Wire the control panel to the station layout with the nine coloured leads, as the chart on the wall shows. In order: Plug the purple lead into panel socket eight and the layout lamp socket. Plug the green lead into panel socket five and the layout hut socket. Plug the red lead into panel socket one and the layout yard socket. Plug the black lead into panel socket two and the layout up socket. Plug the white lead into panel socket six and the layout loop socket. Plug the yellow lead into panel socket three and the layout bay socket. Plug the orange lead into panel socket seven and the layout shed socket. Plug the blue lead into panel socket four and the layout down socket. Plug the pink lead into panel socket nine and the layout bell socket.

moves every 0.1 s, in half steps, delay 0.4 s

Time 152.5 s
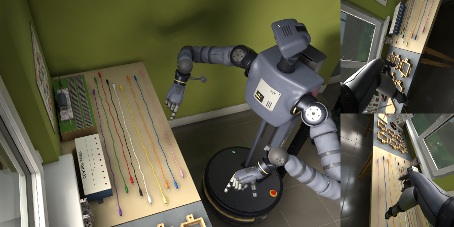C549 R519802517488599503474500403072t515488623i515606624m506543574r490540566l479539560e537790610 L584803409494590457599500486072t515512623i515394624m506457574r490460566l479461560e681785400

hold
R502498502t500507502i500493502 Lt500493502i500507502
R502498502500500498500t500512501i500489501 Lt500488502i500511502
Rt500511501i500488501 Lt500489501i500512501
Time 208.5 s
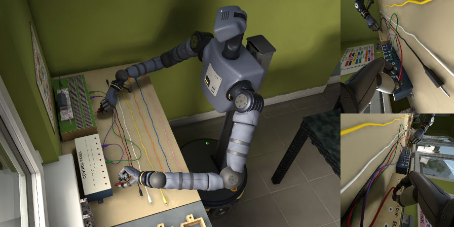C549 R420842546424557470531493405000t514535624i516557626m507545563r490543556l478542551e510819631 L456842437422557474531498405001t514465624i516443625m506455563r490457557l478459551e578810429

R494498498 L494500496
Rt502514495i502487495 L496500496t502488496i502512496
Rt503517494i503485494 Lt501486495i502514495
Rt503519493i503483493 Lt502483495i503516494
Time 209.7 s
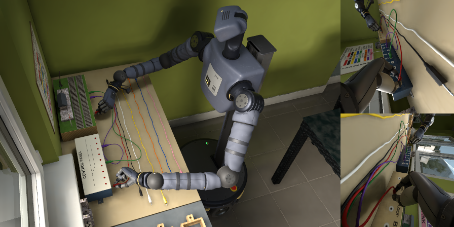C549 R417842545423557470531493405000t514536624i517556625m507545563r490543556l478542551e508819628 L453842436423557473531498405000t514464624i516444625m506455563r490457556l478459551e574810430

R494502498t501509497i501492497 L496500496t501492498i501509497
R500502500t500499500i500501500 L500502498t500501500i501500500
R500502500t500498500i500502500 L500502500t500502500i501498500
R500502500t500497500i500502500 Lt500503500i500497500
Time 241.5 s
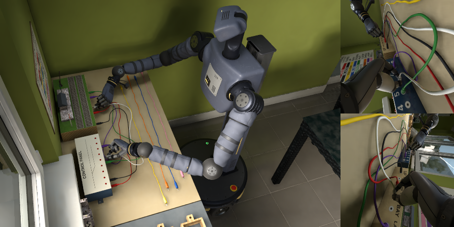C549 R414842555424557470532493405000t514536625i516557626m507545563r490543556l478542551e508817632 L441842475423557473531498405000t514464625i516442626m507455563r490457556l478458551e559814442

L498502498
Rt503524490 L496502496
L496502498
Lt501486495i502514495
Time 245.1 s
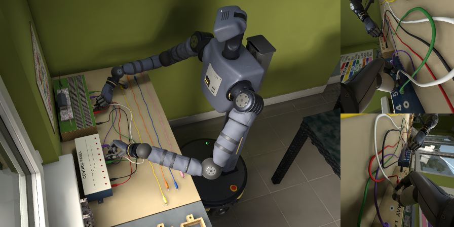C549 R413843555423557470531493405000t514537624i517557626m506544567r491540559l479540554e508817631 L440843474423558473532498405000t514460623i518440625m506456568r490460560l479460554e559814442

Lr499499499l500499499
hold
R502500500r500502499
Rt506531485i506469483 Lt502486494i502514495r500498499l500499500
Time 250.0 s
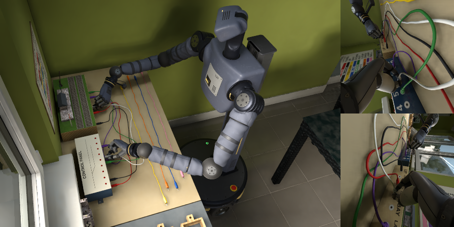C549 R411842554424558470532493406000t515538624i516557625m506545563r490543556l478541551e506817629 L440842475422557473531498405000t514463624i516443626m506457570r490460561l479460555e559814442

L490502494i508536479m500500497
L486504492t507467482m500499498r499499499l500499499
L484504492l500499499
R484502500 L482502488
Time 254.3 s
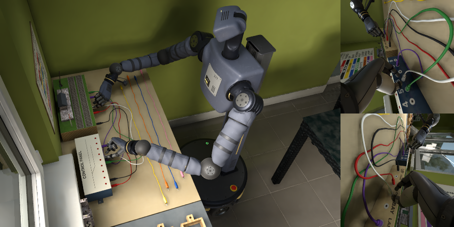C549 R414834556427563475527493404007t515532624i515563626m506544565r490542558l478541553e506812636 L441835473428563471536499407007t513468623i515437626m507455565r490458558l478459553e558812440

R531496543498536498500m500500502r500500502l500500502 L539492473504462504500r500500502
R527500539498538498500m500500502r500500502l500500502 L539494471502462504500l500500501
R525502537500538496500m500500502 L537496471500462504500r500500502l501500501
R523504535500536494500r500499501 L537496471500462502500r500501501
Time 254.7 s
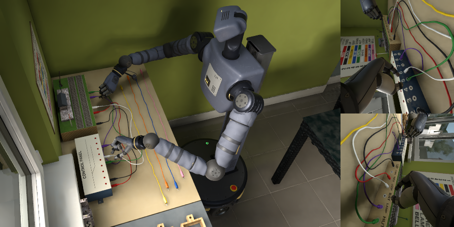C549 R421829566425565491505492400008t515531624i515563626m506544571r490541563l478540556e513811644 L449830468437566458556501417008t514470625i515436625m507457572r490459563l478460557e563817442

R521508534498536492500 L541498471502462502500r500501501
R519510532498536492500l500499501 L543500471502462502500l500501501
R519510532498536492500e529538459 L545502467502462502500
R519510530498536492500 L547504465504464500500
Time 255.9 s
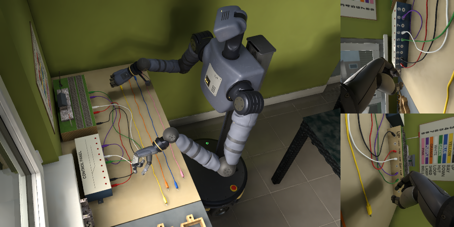C549 R436833590449576540431492428008t515531624i515563626m506543574r490540566l478539560e535830630 L480830445485570430599509487008t515470624i515437625m507456574r490460566l479461560e580831456

R511512524494530494500 L563522447516476500500
R510508520494524496500 L549518457514480500500
R506506514496516496500 L533512473510486500500
R502502508498508498500 L520506486504492500500
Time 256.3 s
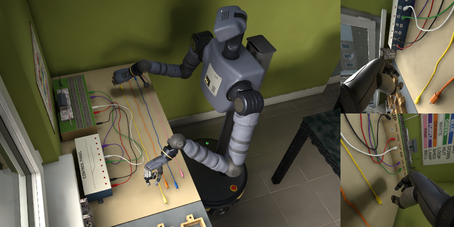C549 R439836596465581547415493448008t515531624i515563626m506543574r490540566l478539560e537834623 L496834433502578437599508512008t515470624i515437625m507456574r490460566l479461560e590833457

R500500504500504500500 L510502494
hold
hold
hold
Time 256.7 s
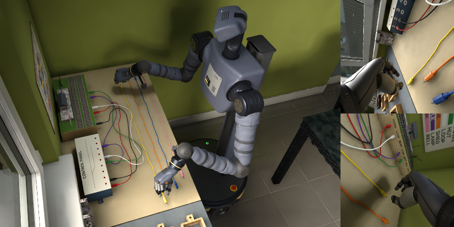C549 R442839600477584549407495465008t515531624i515563626m506543574r490540566l478539560e537836618 L508839424510584447596506527008t515470624i515437625m507456574r490460566l479461560e598833456

hold
hold
hold
L500498502
hold
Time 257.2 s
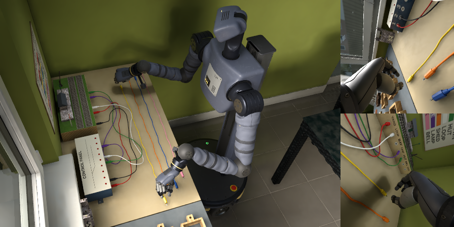C549 R442839601478584549406495466008t515531624i515563626m506543574r490540566l478539560e537836617 L509839423511584447596505528008t515470624i515437625m507456574r490460566l479461560e599833456

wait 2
R502510500508500502500 L498510502492496498500
R504522498518500506500 L498520502484494494500
R502530496524500509500 L496528502478492491500
R502532496526500511500 L496532502474492491500
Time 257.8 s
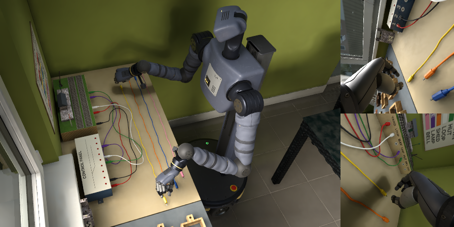C549 R442839601478584549406495466008t515531624i515563626m506543574r490540566l478539560e537836617 L509839423511584447596505528008t515470624i515437625m507456574r490460566l479461560e598833456

R504536496528500511500 L496536502472492491500
R504536496528500509500 L498536502472494491500
R502530498522500507500 L498532502476496493500
R500524498516500508500 L498526502482500492500
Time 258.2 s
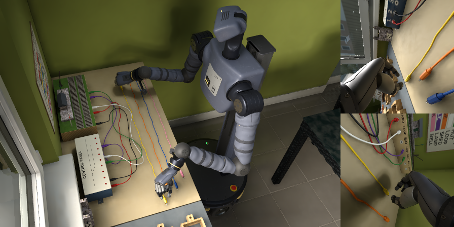C549 R442844601473574562406495466008t515531624i515563626m506543574r490540566l478539560e542836618 L508844423519574435594505533008t515470624i515437625m507456574r490460566l479461560e598834459

R500516498510500506500 L500518502488500494500
R502510498506500502500 L500510502494500498500
R500506500504500500500
L502506498500500500500
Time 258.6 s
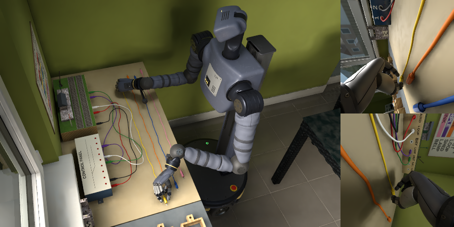C549 R443850601469561573406495465008t515531624i515563626m506543574r490540566l478539560e545837617 L508850423525561425593505535008t515470624i515437625m507456574r490460566l479461560e597835462

Rt502499501 L500504498t504501500
hold
Rt502502501i500494500 Lt503497501i500504500
Rt502505500i501493500 Li501505500
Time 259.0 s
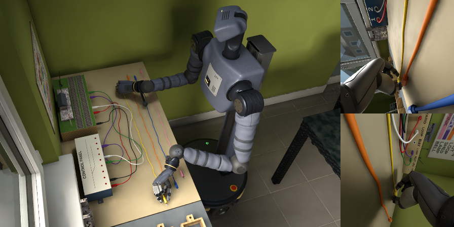C549 R443851601468557576407495465007t513531624i515563626m506543574r490540566l478539560e546837616 L508851423525557422594506535008t513469624i515437625m507456574r490460566l479461560e597835463

Rt502506500i501493500 Lt503495500i501505500
Rt502507499i501492499 Lt503493500i501506500
Rt502502500i501495499 L502506500t502493500i501507500
Rt502507498i502490497m500500499r500500499l501501499 L502506500t502494500i501508500
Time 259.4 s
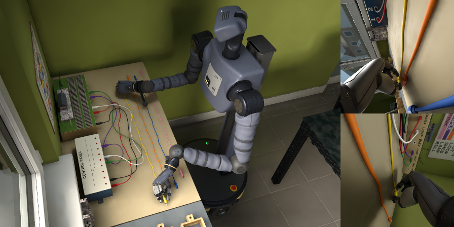C549 R443851601468557576407495465005t513532625i515560626m506543574r490540566l478539560e545837616 L508851423525557422594506535006t513469625i515438626m507456574r490460566l479461560e597835463

R500504500t503513495i503485494m500500497r500500497l501500497 L502506498t502495498i501507497
Rt503516494i503482493l501500497 Lt503490496i502512495m500500498r500499498l500499498
Rm500500497r500500497l501500497 Lt503484494i503517493m500500497r500500497l501500497
Rt502515495i503482493m500500497r500500497l501500497 Li503518493m500500497r500500497l501499497
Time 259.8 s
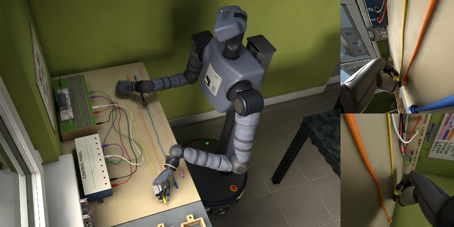C549 R442851601468557576407495465001t514534625i516558627m506543574r490540566l478539560e545837616 L508851423525557422594506535001t513464625i515441627m507456574r490460566l479461560e597835463

Rm500500497r500500497 Lm500500497r500500497l501499497
R502500498m500500497r500500497l500500498 L502502500m500500497r500500497
R502496498 L502498502m500500497r500500497l500500498
R502486496m500500497r500501497l500501498 L500488504m500500497r500500497l500500498
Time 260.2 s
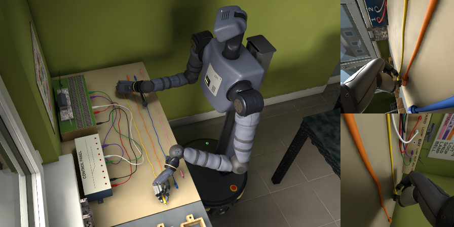C549 R442851601468557576407495465000t514536624i516557626m506543571r490540563l479539556e545837616 L508851423525557422594506534000t513463624i516441626m507456571r490460564l479461557e597835463

R502472492t502511497i502487496m500500497 L498474508t503487496i503515495m500500497l500500498
R502452484498494498500t502507498i502491497m500500497 L488452514502506500500t502492498i502510497m500500497r500499497l500499498
R498438480498486494500m500501498r499501499l500501499 L479436523504514500500t501493498i501509497m500500497
R489438478498478490500t501508498r499502500 L471438525508524500500m500499498r500499499
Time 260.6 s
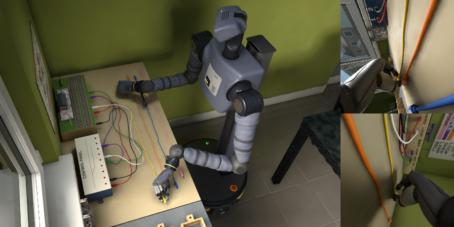C549 R443850600468557576407495465000t514536624i516557626m506544567r491540559l479539553e545837616 L508850423526557422594505535000t513463624i516442626m507456567r490460560l479460554e597835463

R485450476498472486500t501509498l500501500 L465450525510532500500m500499500r499498500
R483458476498468486500 L464458521508534500500
R481462476498468486500t501510497m500500501 L464462519508534500500t502491497
R481466478500468486500t501512496i501489496m499500500r500501499 L464468519510534498500i501508498
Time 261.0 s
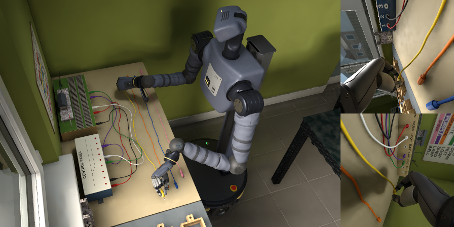C549 R442840597465559573409497458001t514534624i517556626m507544564r490541557l479541552e542837616 L505840427520559422596505528000t514464625i516442626m507456564r490459557l478459552e594835462

R481470478500468486500t501513496i501488496m500500499l500500499 L462470519510534498500
R481472478500468488500t502514496i502486495 L462472519508536498500t501489497i502511497m500500499r500500499
R481474478502468490500t503515495i503484494r500500499 L464474519506536498500t501488496i502513495l500499499
R481480478502468492500t503517494i503483493 L464480519506534498500t501487496i502514495
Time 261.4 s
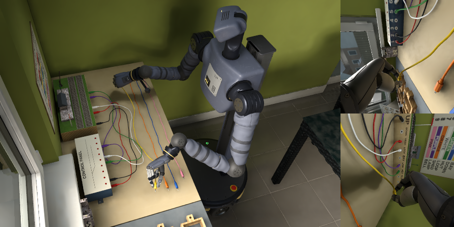C549 R438831591455564562422506438001t514535625i517556626m507545564r490542558l479541552e533834620 L496831432500564423600503503001t514465625i516443626m507455564r490457557l478459552e591833457

R479486478500466494500l500501500 L462486519504534498500t502485495i503515494
R479490478500466496500 L462490519502536498500t502484494i503516494m500500499r500499499
R480494480500466498500i503484494 L462494519502536498500
R479500478498464502500 L462498517500536500500
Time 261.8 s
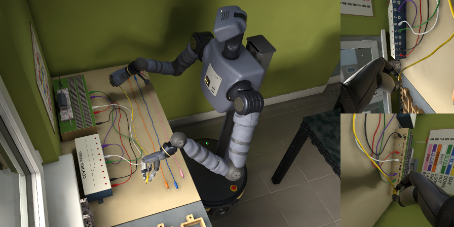C549 R433825585446568550442513419000t514535624i516556626m507545563r490543556l478541551e522828626 L486825437480568430597501474000t514464624i516443626m507455564r490457557l478458551e586828448

R479506478496464504500 L462504517498536500500
R481510478494464504500 L462510517496536502500
R482516480494464506500 L462514517496536504500
R482520482492466508500 L464520519496536504500
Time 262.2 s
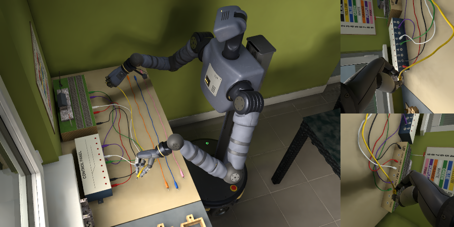C549 R429823580437568537462514408000t514535624i516556626m507545563r490543556l478542551e518825629 L478823441466569437588500452000t514464624i517443626m507455563r490457556l478458551e584825443

R482522484490468508500e506492516 L462522519494534504500
R482524482488468508500t502514496i502485495e502494512 L462524519494534506500
R482524482486466508500t502512496i502487495e496490512 L462524517496536508500
R482526482486466508500t501511497i501488496 L464526517496536508500
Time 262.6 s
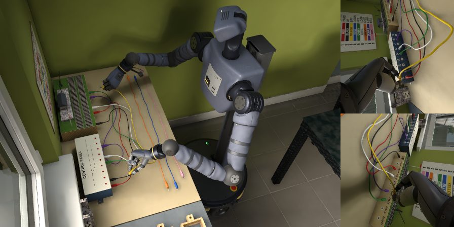C549 R424826575427567516488510401000t514535624i517556626m507545563r490543556l478542551e517821635 L469826445449567446572499430000t514464624i517443626m507455563r490457556l478458551e582820438

R480524484486470506500t502510497i501490496 L464526515496534508500
R482520486488474506500t501508497i500492497 L470520511496528506500
R488514488492478504500m500500501l501499501 L476514509498522506500
R494508490494486502500t501509498r500500501 L484510506498514504500t502486496i502514495
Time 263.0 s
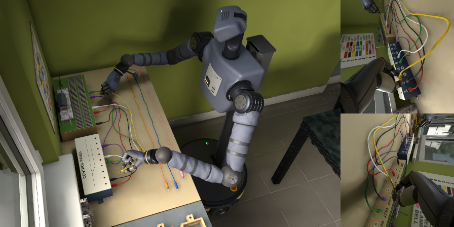C549 R420831570422562491512501401000t514535624i517556626m507545563r490543556l478542551e517819638 L460831450433562459551498414000t514464624i517443626m507455563r490457556l478458551e579817435

R496504494496492502500 L492506504498508502500t501491498i501509497
R498502498 L498502502500504502500t501492498i500508497
L500500502m500500501r500501501l501501501
hold
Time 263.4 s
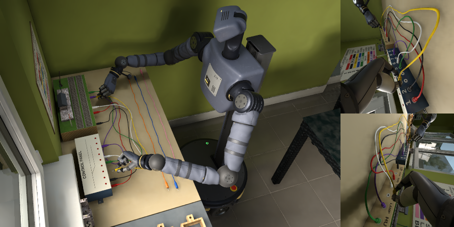C549 R416835567423558473529494405001t514534624i516556626m507545564r490543556l478542552e514818636 L454835453424558471534498406000t514464624i517443626m507455563r490457556l478458551e575813433

Li501508498m499501502
hold
hold
hold
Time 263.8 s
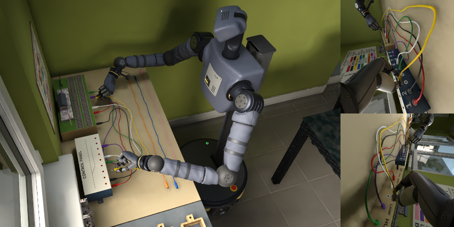C549 R416835566423557470531493405001t514535625i516557626m507545564r490543557l479541552e514819635 L453835453423557473532498405001t514465625i516443626m507455563r490457557l478459551e574813433

hold
hold
L502500498
hold
hold
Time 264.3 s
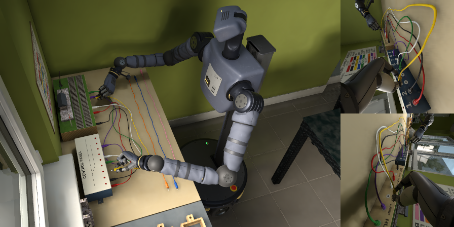C549 R416835566423557470531493405001t514535625i516557626m507545564r490543557l479541552e514819635 L453835453423557473532498405000t514465625i516443626m506456565r490458557l479459552e574813433

hold
R496514498t501512496i502488496 L496514498t501488496i502511496
R492526496t501513496i502487496r500500499l500500499 L492526496t501487496i502512495m500499499
R488530494m500500499 L488532496r500499499l500499499
R486528494l500501499 L486528494i502512496m500499498
R486520494 L486518496
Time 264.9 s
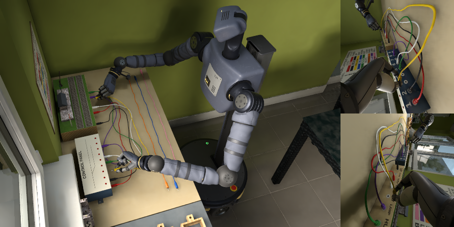C549 R416836566423557470531493405001t514535625i516557626m507545564r490543557l479541552e514819634 L453836453422557473532498405000t514465625i516443626m506456565r490458557l479459552e574813433

R488508494r500501499 L488506496r500500499
R490500496 L490500496
R494498498 L494498496
R494498498 L494500498
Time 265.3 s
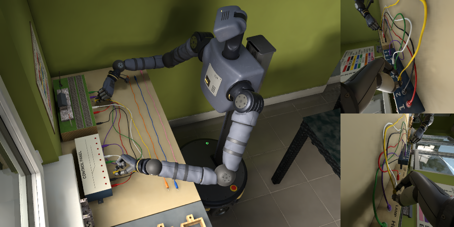C549 R414841565423557470531493405000t514535625i516557626m507545563r490543557l478541551e513820632 L451841452423557473532498405000t513464625i516443626m506455564r490457557l478458551e572814435

R494498496 L496500496
Rt501515495i503484494
Rt501518494i503482493 Lt503485495i502514495
Rt501520493i503480492 L496500498t503483494i503517494
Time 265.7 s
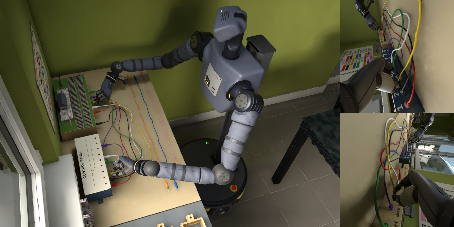C549 R412842564423557470531493405000t514535625i516556626m507545563r490543556l478542551e511820630 L449842451423557473532498405000t513464624i516443626m506455563r490457556l478458551e570814435

Rt502522491i504478490 Lt503480493i503519492
Rt502527488i505473487 Lt504475490i504524489
R492502498t503529487i506472486 L496500496t505471487i506527486
R490502498i505471486 L492500496
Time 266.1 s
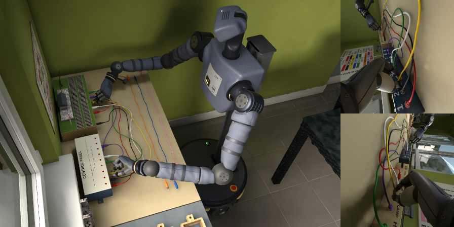C549 R411842564423557470531493405000t514535625i516556626m507545563r490543556l478542551e511820629 L449842451423557473532498405000t513464624i516443626m506455563r490457556l478458551e570814436

R490500496 L490502494
R490500496 L490502492
R490500498 L488500492
R490502498t503522491i504478490 Lt504478491i504521491
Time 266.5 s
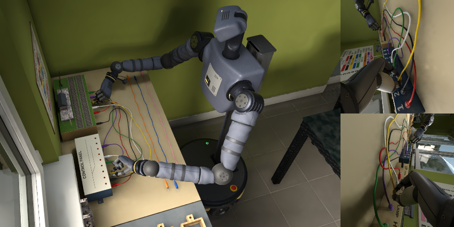C549 R411842564423557470531493405000t514536624i517556626m507545563r490543556l478542551e510820629 L448842451423557473531498405000t513464624i516444626m506455563r490457556l478458551e570814436

R494502500t501507498i501492498 L492500496t501493498i501507498
R500502500t500499500i500501500 L498502500500500500500t500501500i500499500
Rt500498500i499502500 L502502498t500502500i500498500
Rt500497500i499503499 Lt500503500i500497500
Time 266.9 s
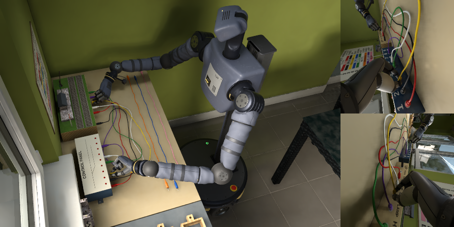C549 R410842564423557470531493405000t513536624i516556626m507545563r490543556l478542551e509820628 L448842451423558474531498405000t513463624i516444625m506455563r490457556l478458551e569814436

R500502502t500496500i499503499 L500502500t500504500i499497500
R502504504t501495500i499506499m500500502r500498503l501498502 L500504500t501504500i499497499m500502504r500502504l500502504
Rt502506500i501494500m500499511r500497510l501497509 Lt502494500i500502500m500502512r500503510l501503509
Rt502506500i501495500 Lt502494500i500501500
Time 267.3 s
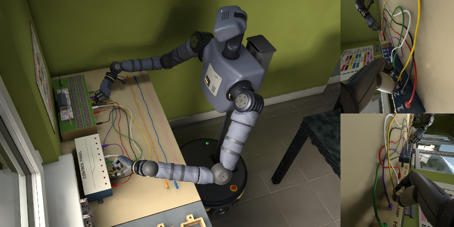C549 R410842564423557470531493405002t513534624i516558627m507545563r490543556l478542551e510820629 L448842451423557474531498405002t513465624i516441626m506455563r490457556l478458551e569814436

Rt501506500i501493500 Li500499500
Rt500502500i500495499 Lt501499499i501503499
Rt501512496i502485495m500500499r500500499l500500499 Lt501490497i502514496m500500498r500500499l500500499
Rt503522491i505476489m500500497r500500497l500500497 Lt503479492i504523492m500500497r500500497l500500497
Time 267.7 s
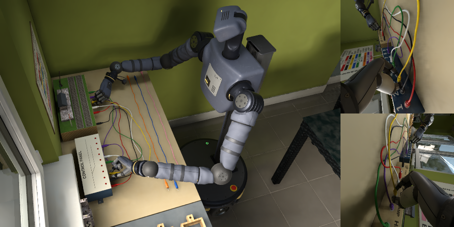C549 R410843564423557470531493405007t514531624i515561626m507544567r490541560l479540554e510820629 L448843451423557473531498405005t513467624i515438625m506457568r490459560l478460555e569814436

Rt504529487i506470485l501500497 Lt504472488i505527488m500500497l501500497
Rm500500497r500500497l501501497 Lm500500497r500500497
Rt504527488m500500497r500500497 Li503527487m500500497r500500497l501499497
Rm500500497l500500498 Lm500500497
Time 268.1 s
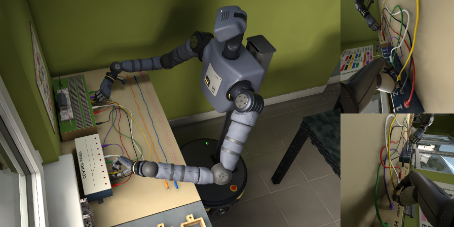C549 R410843564423557470531493405000t514536625i516557626m507544573r490540565l479539559e510820629 L448843451423557474531498405000t515463624i516441625m506457573r490460565l479461559e569814436

Rm500500497r500500497l500500498 Lm500500497r500500497l500500498
Lm500500497r500499497l500500498
Rm500500497r500501497l500501498
R498500500t505533483i507465480m500500497l500501498 L500500500t506467483i505533482m500500497r500499498l500499498
